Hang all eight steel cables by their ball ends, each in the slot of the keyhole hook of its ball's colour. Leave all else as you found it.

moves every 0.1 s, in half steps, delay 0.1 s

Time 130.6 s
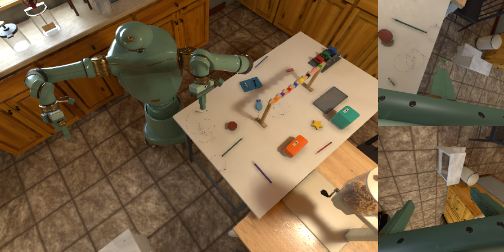C562 R347712355504588452577466445110e297697430 L507706381503590456435469431000e555696436

B491520561
B490523568
B489524572
B489524573
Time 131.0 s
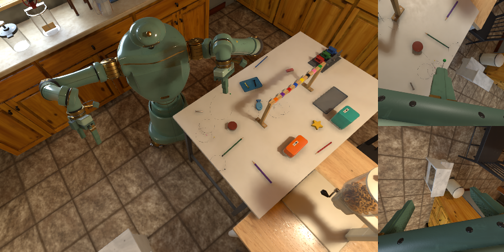C562 R384712348513588454586466461110e319697412 L536706405512590458449469420000e571696466

B490523572
B490522568
B491520561
B493517552
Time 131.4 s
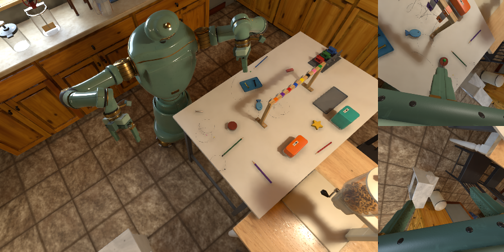C562 R425712348523588458592467481110e349697396 L562706436520590461468468411000e583696504

B494514542
B496510530
B498506517
hold
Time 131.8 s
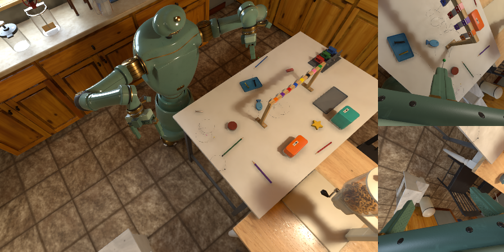C562 R446712352528588460594467491110e368697390 L572706455525590463478468408000e586696528

hold
hold
hold
hold
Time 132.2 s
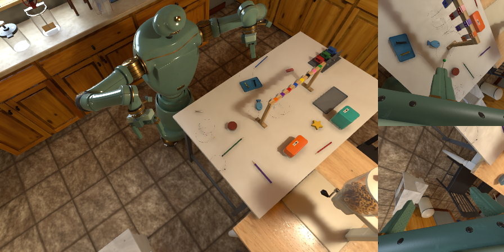C562 R447712352528588460594466492110e369697390 L572706456525590464478469408000e586696530

hold
hold
hold
hold
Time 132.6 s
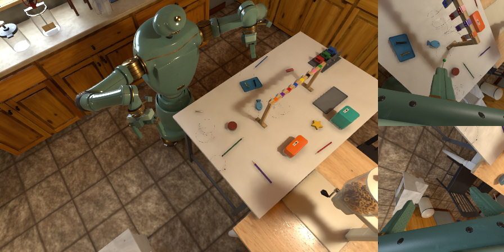C562 R447712352528588460594466492110e369697390 L572706456525590464478469408000e586696530

L507500506500502500500
L517502510502504499500
L532506519506508498500
L544510529507512497500e498514538
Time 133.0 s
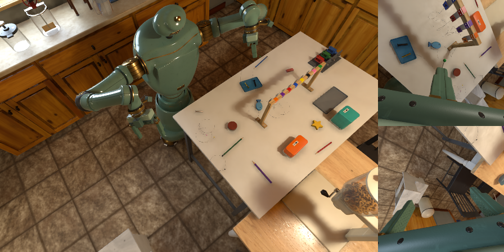C562 R447712352528588460594466492110e369697390 L574707457525590464477469408000e586697531

L562514540509516496500
L576514549514518497500
L590518556516522498500
L600522560518526497500
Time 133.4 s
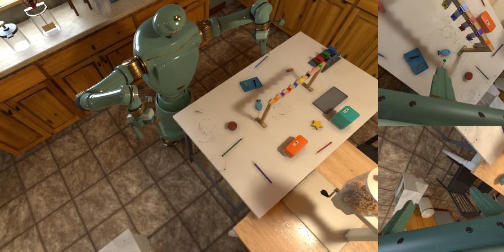C562 R447712352528588460594466492110e369697390 L590710467522593469463479409000e585702539

L605522565519526499500
L605520567518526497500
L606522563516528496500
L606526558510528494500
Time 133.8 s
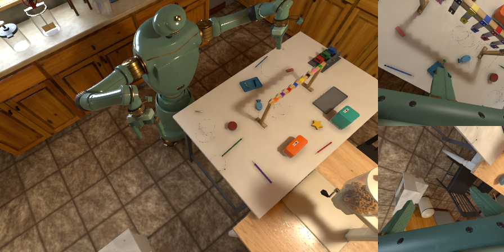C562 R447712352528587460594466492110e369697390 L614716481518596478445491417000e584707546

L601530547505524491500
L596534534499522487500
L589542515494520485500
L578548500489518485500
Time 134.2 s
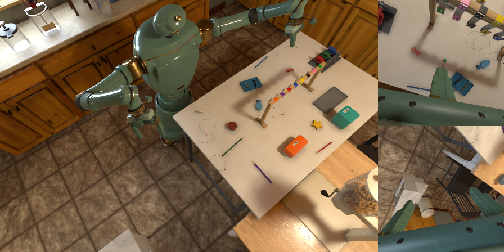C562 R447712352528587460594466492110e369697390 L636723490519596477430497429000e585711546

L567554483488514486500
L559558469488510486500
L548560459488506486500
L539556454488504487500
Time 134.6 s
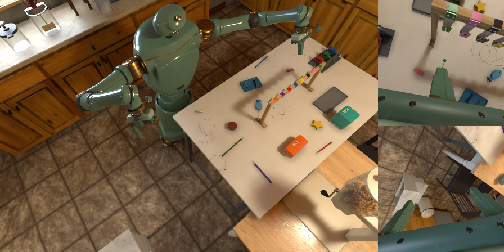C562 R447712352528587460594466492110e369697390 L648734487524592469423498436000e585717544

L532546457490504491500
L526536463493502494500
L520526470496502495500
L515518474
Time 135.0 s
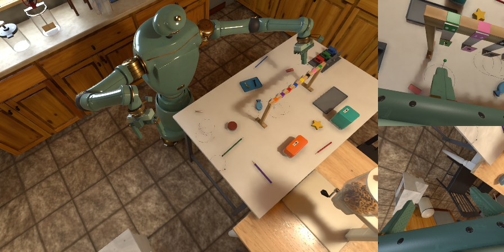C562 R447712352528588460594466492110e369697390 L657746478528588462421499439000e586722540

L508510484
L503502492
L501498497
L501498497
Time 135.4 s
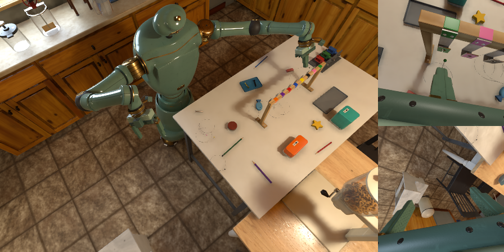C562 R447712352528588460594466492110e369697390 L658748475529588462420500439000e587724536

hold
hold
L498498501
hold
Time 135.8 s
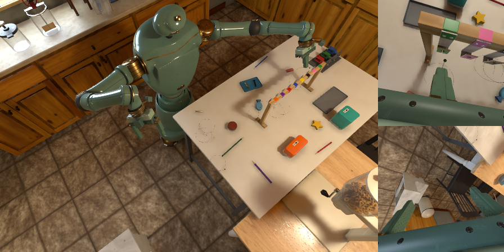C562 R447712352528588460594466492110e369697390 L659748475529588462420500439000e587724535

hold
hold
hold
hold
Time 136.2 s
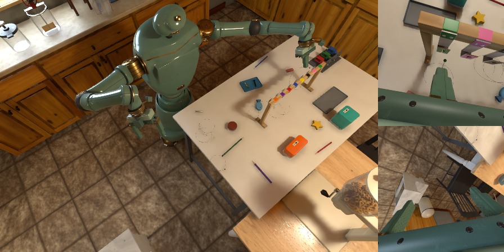C562 R447712352528588460594466492110e369697390 L659748475529588462420500439000e587724535

hold
hold
L502498499498496501500
L504498498496492502500
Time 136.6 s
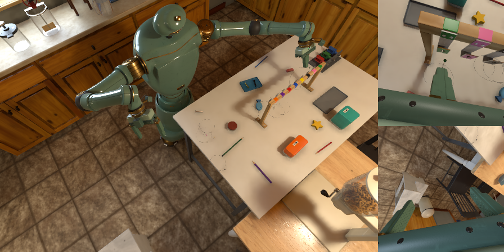C562 R447712352528588460594466492110e369697390 L659748475529588461421499439000e587724535

L506498498495488504500
L507496497496486506500
L506496498496488506500
L504498498497492503500
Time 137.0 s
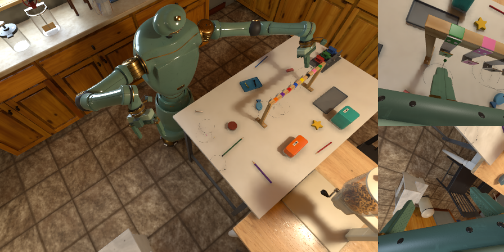C562 R447712352528588460594466492110e369697390 L660748474529587461427495432000e587723534

L502498499498496501500
hold
hold
hold
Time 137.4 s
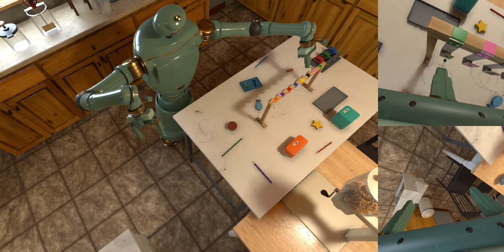C562 R447712352528588460594466492110e369697390 L660748474530587461429493430000e587723533

hold
L500498504
hold
hold
hold
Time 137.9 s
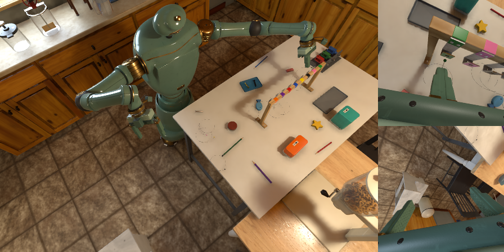C562 R447712352528588460594466492110e369697390 L661748474530587461429493430000e587723533

hold
L503500497
L503500492
L505500491
